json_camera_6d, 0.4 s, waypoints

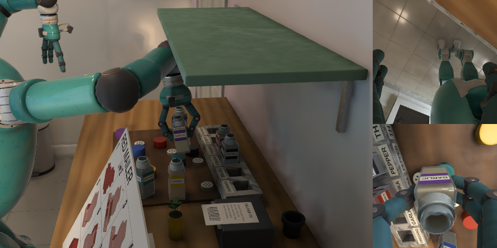R -16 27 1207, 13 94 32, -99 11 8, 35, tips 0 -26 145, 12 26 146, -12 26 146. L -480 -221 1516, 0 92 40, 60 32 -73, 126, tips 0 75 145, 12 -74 147, -12 -74 147. Base. Camera 617, 0 -92 -40
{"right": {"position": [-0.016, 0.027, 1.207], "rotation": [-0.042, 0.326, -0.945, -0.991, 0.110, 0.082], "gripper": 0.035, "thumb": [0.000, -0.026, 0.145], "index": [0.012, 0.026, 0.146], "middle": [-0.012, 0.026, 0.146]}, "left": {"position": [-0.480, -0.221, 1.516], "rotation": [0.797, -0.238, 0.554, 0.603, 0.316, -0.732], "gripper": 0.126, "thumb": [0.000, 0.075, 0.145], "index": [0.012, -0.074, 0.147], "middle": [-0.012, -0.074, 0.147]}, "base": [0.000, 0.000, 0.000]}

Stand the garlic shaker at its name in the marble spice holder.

{"right": {"position": [-0.016, 0.024, 1.211], "rotation": [-0.040, 0.328, -0.944, -0.991, 0.108, 0.079], "gripper": 0.021, "thumb": [0.000, 0.007, 0.129], "index": [0.012, 0.000, 0.137], "middle": [-0.012, -0.001, 0.137]}, "left": {"position": [-0.479, -0.221, 1.515], "rotation": [0.798, -0.238, 0.554, 0.603, 0.316, -0.732], "gripper": 0.126, "thumb": [0.000, 0.075, 0.145], "index": [0.012, -0.074, 0.147], "middle": [-0.012, -0.074, 0.147]}, "base": [0.000, 0.000, 0.000]}
